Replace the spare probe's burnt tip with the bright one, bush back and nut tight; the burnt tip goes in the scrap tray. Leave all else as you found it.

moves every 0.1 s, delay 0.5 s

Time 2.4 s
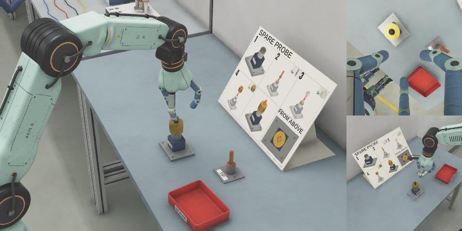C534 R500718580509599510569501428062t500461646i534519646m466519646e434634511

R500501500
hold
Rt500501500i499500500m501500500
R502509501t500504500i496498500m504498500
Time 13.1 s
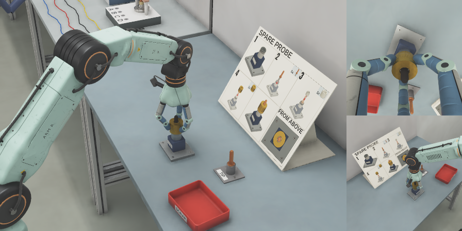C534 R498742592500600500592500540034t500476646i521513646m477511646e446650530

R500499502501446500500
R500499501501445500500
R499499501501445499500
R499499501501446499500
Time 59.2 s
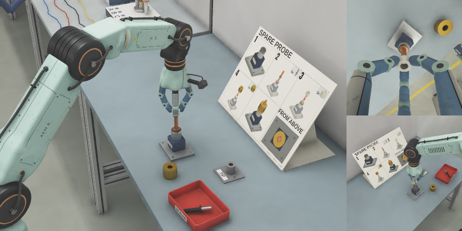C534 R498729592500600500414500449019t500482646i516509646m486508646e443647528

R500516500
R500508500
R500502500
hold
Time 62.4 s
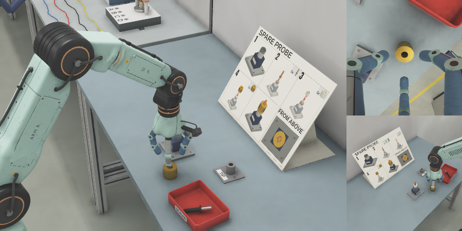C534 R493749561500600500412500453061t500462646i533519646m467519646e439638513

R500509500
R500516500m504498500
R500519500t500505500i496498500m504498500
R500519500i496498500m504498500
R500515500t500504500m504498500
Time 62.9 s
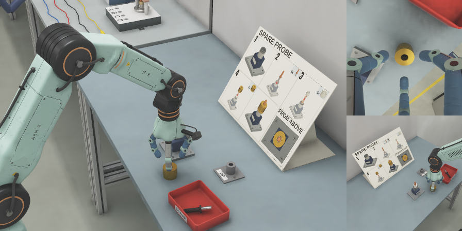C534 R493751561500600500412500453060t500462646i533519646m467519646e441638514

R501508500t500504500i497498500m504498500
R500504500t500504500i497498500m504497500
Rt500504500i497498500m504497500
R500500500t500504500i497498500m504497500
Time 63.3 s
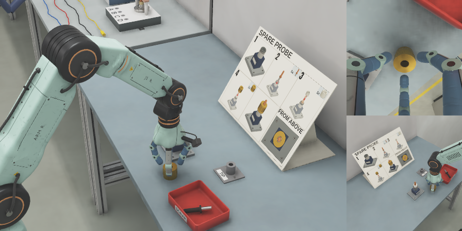C534 R493757561500600500412500453049t500468646i528516646m472517646e443641516

Rt500501500i499500500m501499500
Rt500508497i490494496m511494495
Rt500516493i480488490m521488489
Rt500521490i474485485m527485484
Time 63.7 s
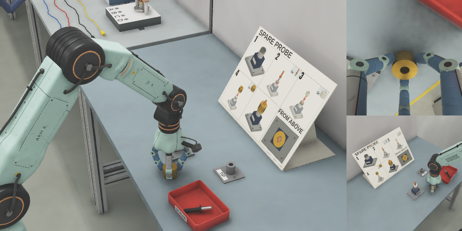C534 R493761561500600500412500453039t500473646i525514646m476514646e445642517

Rm525485485
R500499500i475486486
R500496500
R500489500
R500481500
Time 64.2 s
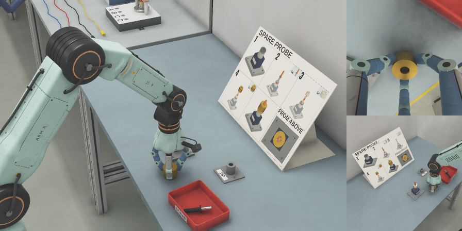C534 R493761561500600500412500453035t500475646i523513646m478513646e445642517

R500468500
R500457501
R500451502
R500451506500499500500
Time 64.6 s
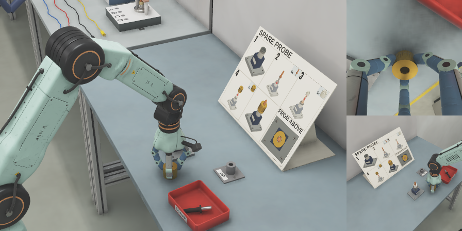C534 R493760561500600500412500453034t500475646i523513646m479513646e444642517

R502457518500497500500
R504464530500495501500
R506475541499493501500
R507485546500492500500
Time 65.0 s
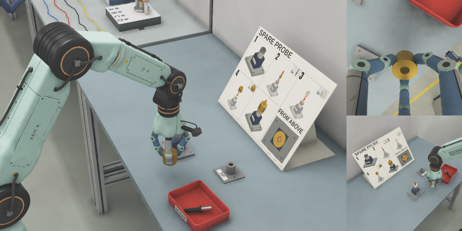C534 R493745562500600500412500453034t500475646i523513646m479513646e439638513

R507490547500492500500
R506493543500492500500
R504504528501495500500
R502513513501498500500
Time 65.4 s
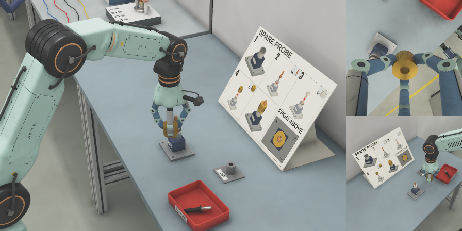C534 R495727571500600500414500448034t500475646i523513646m479513646e436636512

R501510503
hold
R500500500
hold
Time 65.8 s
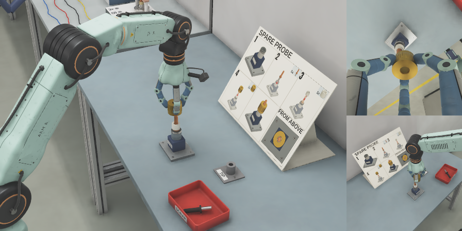C534 R498723591500600499421500439034t500475646i523513646m479513646e442644525

R500501500t500523488i471484482m528483482
R500507500t500526486i468482479m531481479
R500514500i467482479
R501519500m532481478
R501521500
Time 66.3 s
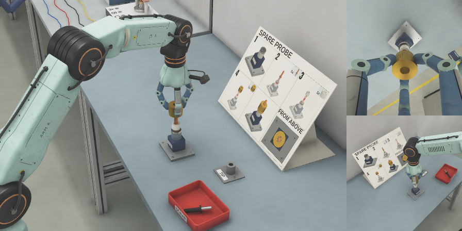C534 R498727592500600500422500438034t500475646i523513646m479513646e443647528

R500521500
R499519499
R500514499
R500509500500504500500
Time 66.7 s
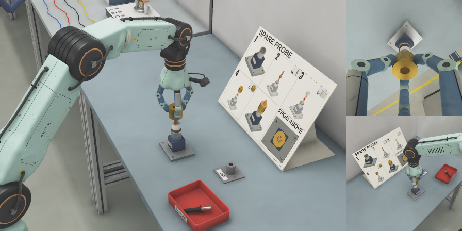C534 R498730592500600500422500438034t500476645i522513645m479513646e444647528

R500504500500522500500
R500501500500541500500
R499501499500549500500
R499501499500550500500
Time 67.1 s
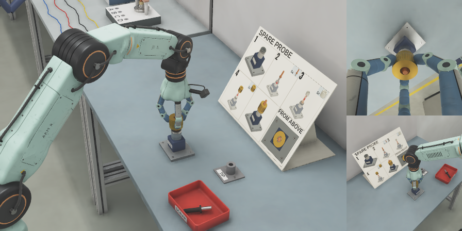C534 R498739592500600500422500438034t500476645i522513645m479513646e445649530

R499501500500551501500
R499501500500551501500
R499501500500552500500
R499501500500551500500
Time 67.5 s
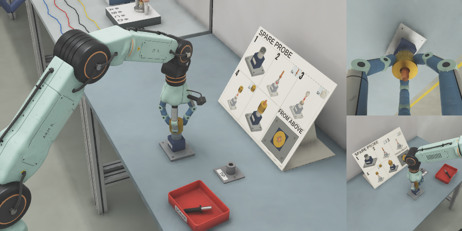C534 R498742592500600500406500467034t500476645i522513645m479513646e446650530

R499501500500552501500
R499501501500552501500
R499501501500551501500
R499501501500551500500
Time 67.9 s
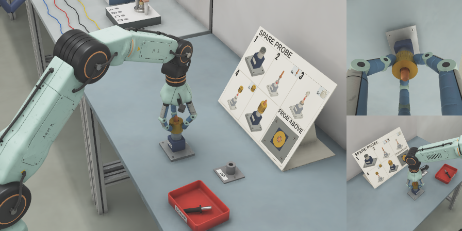C534 R499742592500600500409500542034t500476645i522513645m479513646e446650530

R499501501500551500500
R499501501500551501500
R499501501500551501500
R499501502500551500500
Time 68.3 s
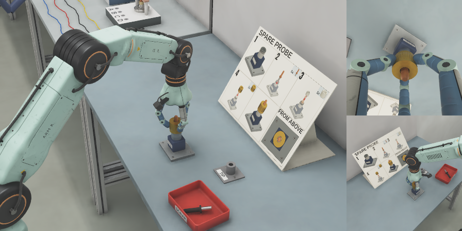C534 R498742592500600500465500594034t500476645i522513645m479513646e446650530

R499501502500551500500
R500501502501551500500
R500501502501551500500
R500501502500551500500
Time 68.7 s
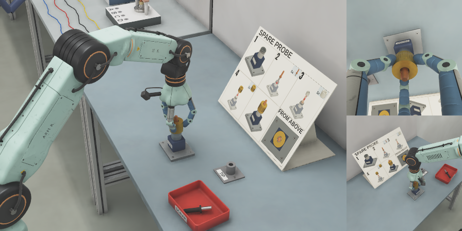C534 R498742592500600500541500591034t500476645i522513645m478513646e446650530

R500501502500551501500
R500501501501552501500
R500501501500551500500
R500501501500551500500
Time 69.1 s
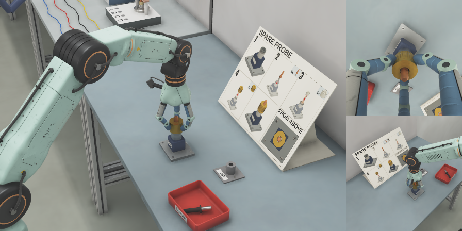C534 R498742592500600500593500536034t500476645i522513645m478512646e445650530

R501501501500551500500
R501501501500551500500
R501501501500551500500
R501501500500551500500
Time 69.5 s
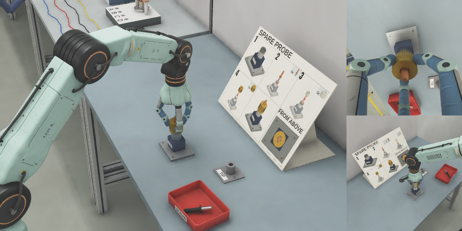C534 R498742592500600500591500460034t500476645i522513645m478513646e446650530

R500501500500551500500
R500501500500547500500
R500501500500529500500
R500501500500510500500
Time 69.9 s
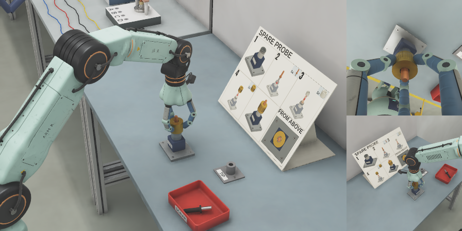C534 R498742592500600500537500407034t500476645i522513645m478513646e446650530

hold
hold
R500500500500498500500t500520491i475485486m525485485
R500499500500497500500t500507497i491495496m509494496
